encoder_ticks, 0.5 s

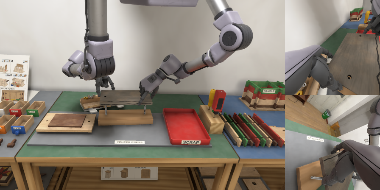R joints -50 -1 105 -127 51 44, 109 -71 1002, 37 3 -93, -7 100 0, 56, tips 16 -2 125, 25 93 126, 5 45 63, -12 43 56, -28 40 51. L joints -2 -3 78 -145 87 107, 300 43 997, -37 -3 -93, -25 97 7, 56, tips 13 1 124, 25 -94 126, 5 -45 63, -12 -43 56, -28 -40 51. Torso joints 770. Base. Camera -561 546 1467, 67 -60 -44, -65 -76 5
1474,2034,3246,598,2629,2552,56,16,-2,125,25,93,126,5,45,63,-12,43,56,-28,40,51,2026,2018,2935,393,3038,3265,56,13,1,124,25,-94,126,5,-45,63,-12,-43,56,-28,-40,51,770,0,0,2048

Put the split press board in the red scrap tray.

1465,2034,3274,589,2638,2568,40,13,11,126,25,84,127,5,44,64,-12,43,56,-27,39,52,2020,2015,2962,391,3060,3281,41,19,-11,125,24,-86,127,5,-44,63,-12,-42,56,-27,-40,51,770,0,0,2048
